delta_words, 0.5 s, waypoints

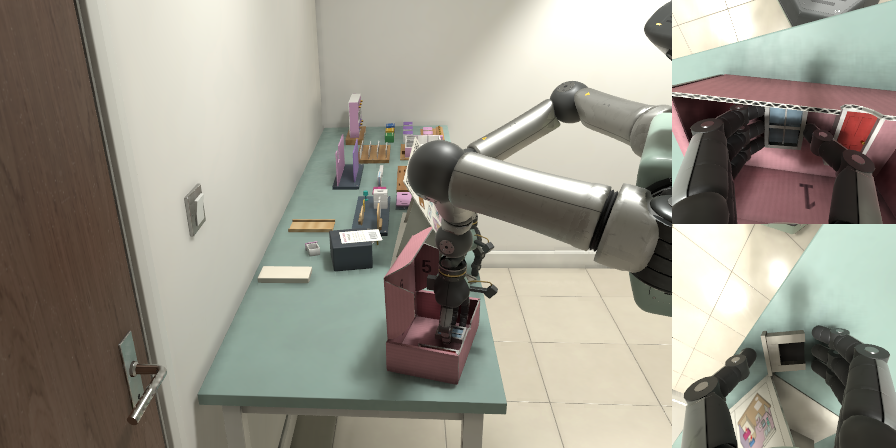R 296 797 1456, 0 100 0, -81 0 -58, 64, tips 0 -42 145, 23 40 146, 0 40 146, -23 40 146. L 216 787 1197, 0 100 10, -37 9 -92, 42, tips 0 31 145, 23 -28 146, 0 -29 146, -23 -29 146. Base. Camera 814, -2 40 92, 100 5 0

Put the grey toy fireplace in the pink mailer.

R down 1 away 1 tipaway 0 close 3t500504500i500497501m500497501r500497501 L left 1 down 2 tipaway 0 close 15t500495499i500503499m500503499r500503499 B500500500
